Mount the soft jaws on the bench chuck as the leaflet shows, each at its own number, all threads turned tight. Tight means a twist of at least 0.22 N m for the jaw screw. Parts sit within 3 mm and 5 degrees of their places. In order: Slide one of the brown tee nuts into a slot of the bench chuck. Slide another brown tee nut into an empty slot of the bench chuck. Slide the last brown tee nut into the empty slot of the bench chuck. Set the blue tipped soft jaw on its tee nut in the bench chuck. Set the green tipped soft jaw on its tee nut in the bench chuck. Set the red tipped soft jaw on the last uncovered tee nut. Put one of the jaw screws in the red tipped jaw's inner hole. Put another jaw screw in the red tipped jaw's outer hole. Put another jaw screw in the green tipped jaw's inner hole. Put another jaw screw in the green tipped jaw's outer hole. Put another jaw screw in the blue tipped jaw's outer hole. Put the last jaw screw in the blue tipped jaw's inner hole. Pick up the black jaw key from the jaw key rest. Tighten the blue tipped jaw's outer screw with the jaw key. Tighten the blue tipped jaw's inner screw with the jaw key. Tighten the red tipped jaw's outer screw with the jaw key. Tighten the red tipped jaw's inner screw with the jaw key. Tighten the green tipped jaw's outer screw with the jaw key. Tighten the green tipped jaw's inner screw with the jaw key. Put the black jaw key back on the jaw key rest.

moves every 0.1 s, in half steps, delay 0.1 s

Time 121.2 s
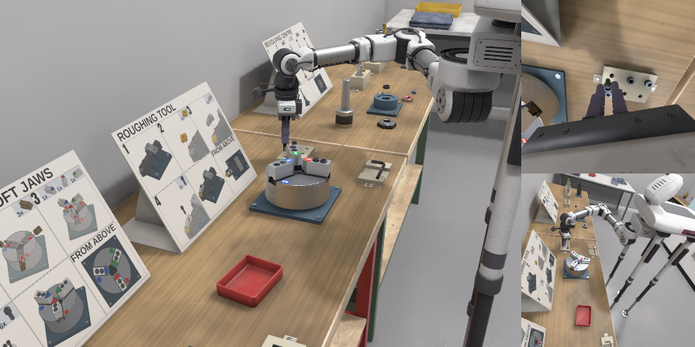C526 R519649622499600500494500600014e607586643

R507436412500398500500
R507436410500396500500
R507440408500396500500
R508448406500396498500
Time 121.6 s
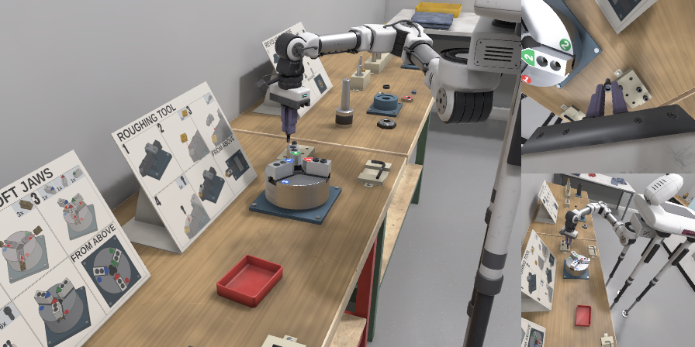C526 R521635604500600500428499570014e603581642

R508466404500398498500
R507486408500408500500
R506506432498438500500
R504518460498468500500e474522496
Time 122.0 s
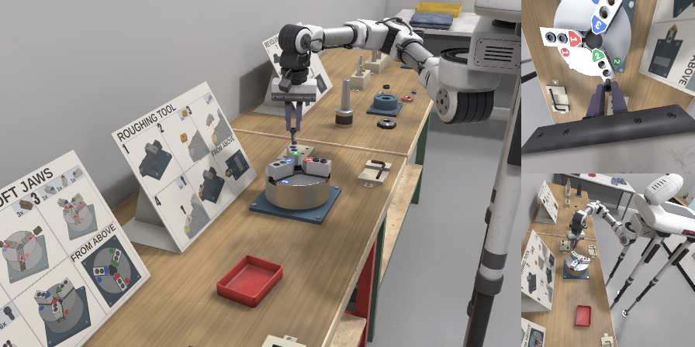C526 R522627584500600501400500503014e593579639

R500514484
hold
hold
R500504500500500500500
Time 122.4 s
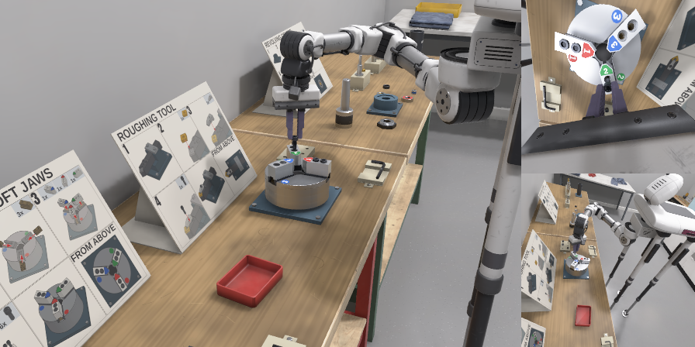C526 R523630578500600500401500489014e589582638

R500508502
R500512502
R500516500
R500516500
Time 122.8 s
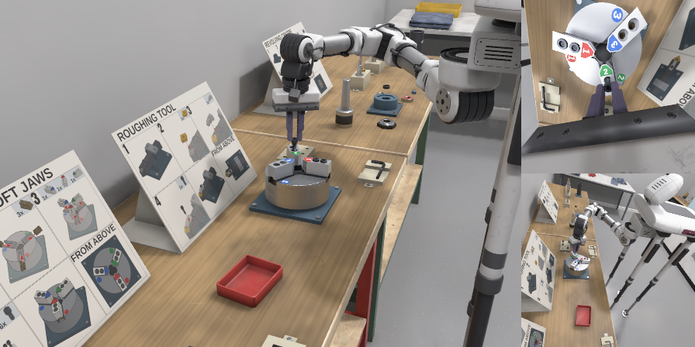C526 R523632579500600500401500488014e589583639

R500514500
R500510500
R498506500
R498504500
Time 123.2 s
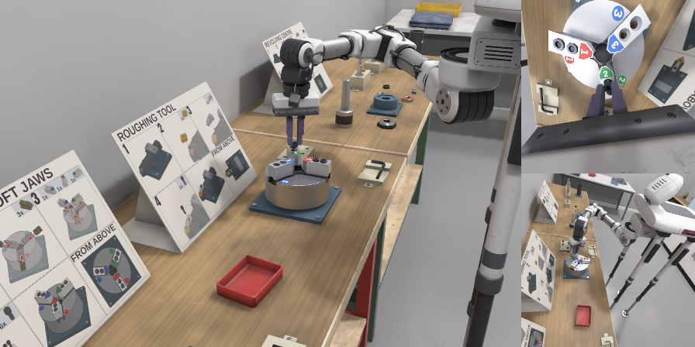C526 R523634579500600500401500488014e589584639

R500502500
hold
hold
R500506500
R500514500
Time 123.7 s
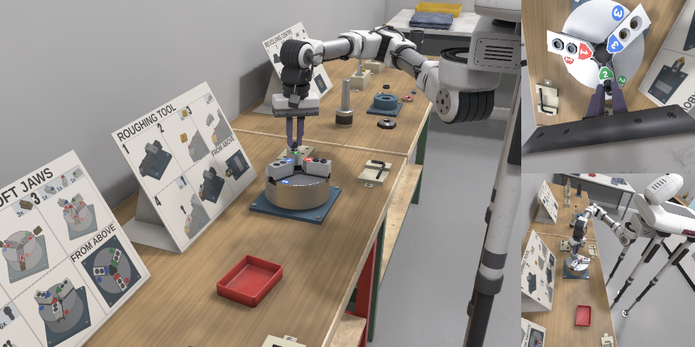C526 R523635579500600500401500489014e589584639

R500516500
R500514500500500500511
R500510500
hold
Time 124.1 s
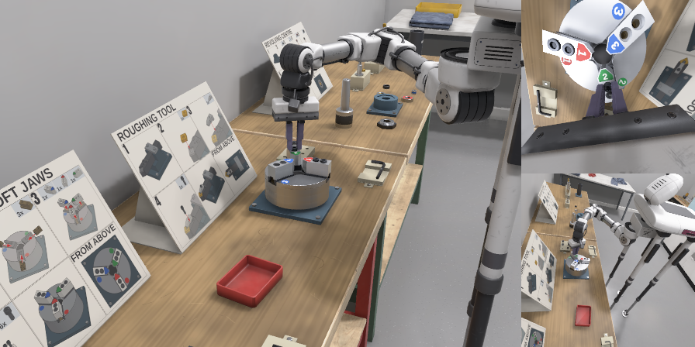C526 R523638578500600500401500489014e589586639

hold
hold
hold
R502498502
R502480514500498500500
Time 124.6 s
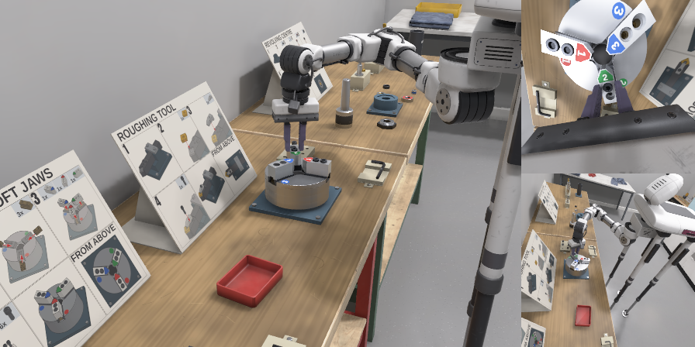C526 R523638578500600500401500488025e589586639

R503464535500496500500
R504472567500494500503
R506494596500492500500
R506520610500490500500
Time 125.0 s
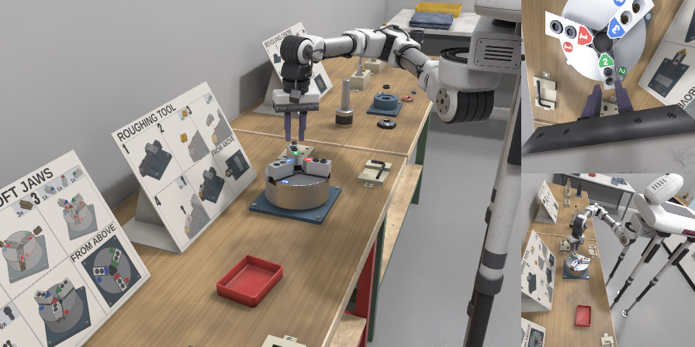C526 R523633586500600500401500486025e595584640

R508538610500490500500
R509546606502492500500
R507546606502492500500
R507546606500490500500
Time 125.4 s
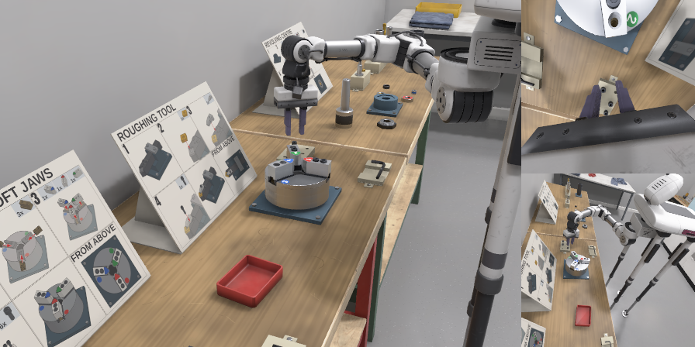C526 R525640609500600500402500479028e608590644

R507548606500490500500
R507546604502492500500
R508544598502492500500
R505534576502492500500
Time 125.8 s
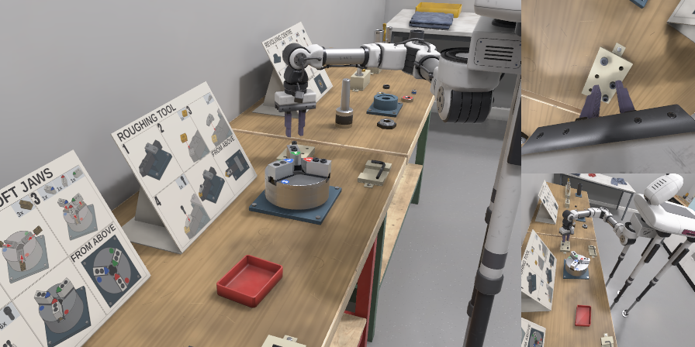C526 R527650632500600499404500472028e616596644

R502524553
R502512527500498500500
hold
hold
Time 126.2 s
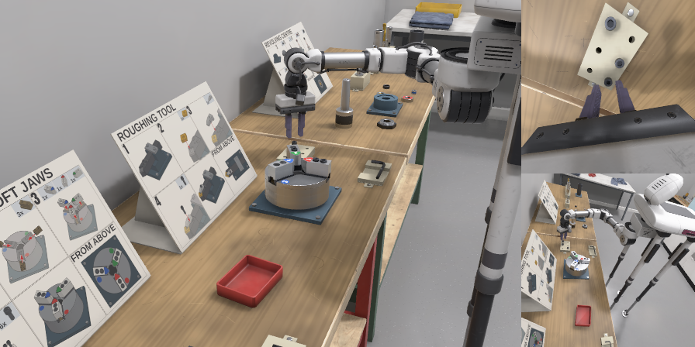C526 R528655645500600500405500469028e618599644

R498498498502500500500
R498500500502500500497
R498510500e498512500
R500522498
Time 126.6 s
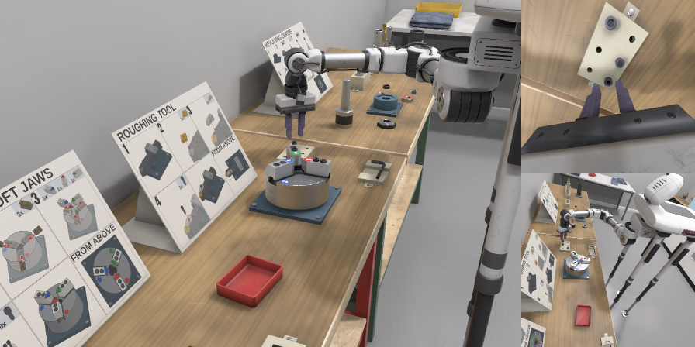C526 R527655644500600500405500469028e618598644

R500526498
R498524498
R498514500
R500506500
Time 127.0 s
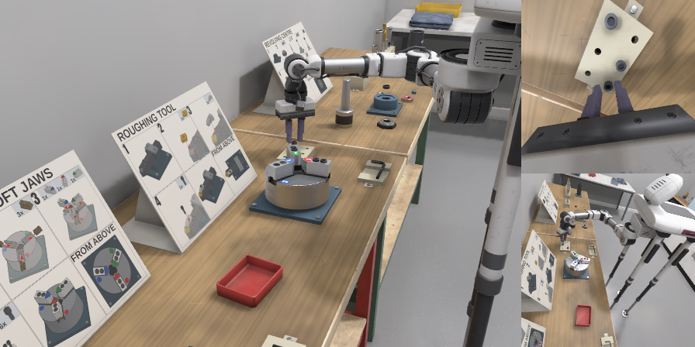C526 R527660644500600500405500469025e618602644

hold
R500500500500500500476
hold
hold
hold
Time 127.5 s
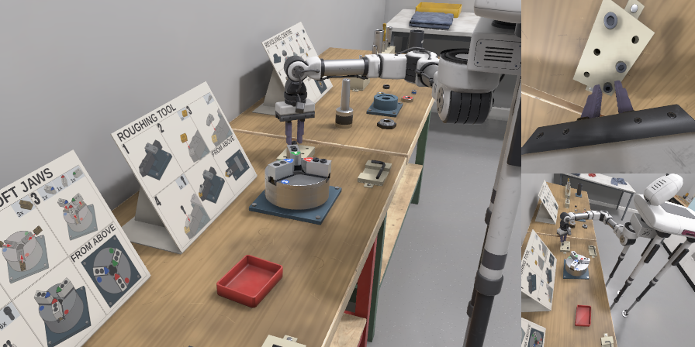C526 R527661644500600500405500469024e617602644

hold
hold
R500498500
R500486500
R500474500
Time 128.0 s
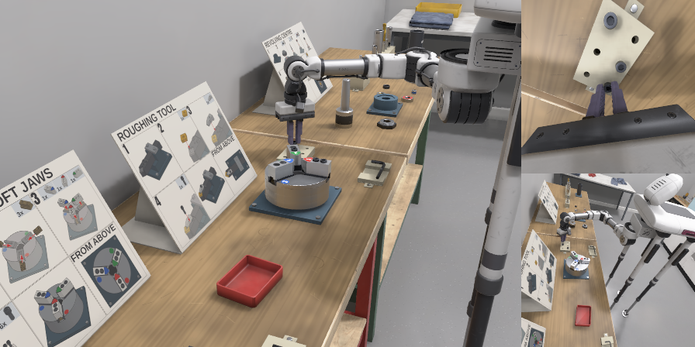C526 R527661644500600500405500469014e617602644

R500468500
R500470500
R500482500
hold
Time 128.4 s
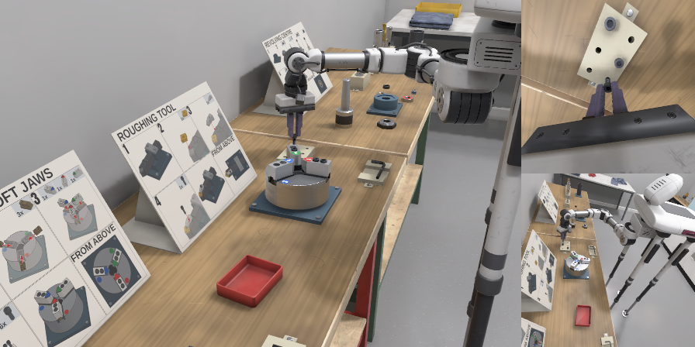C526 R527654644500600500405500469014e618599644

hold
R499476482500502500500
R498454459500504500500
R494446430500508500500
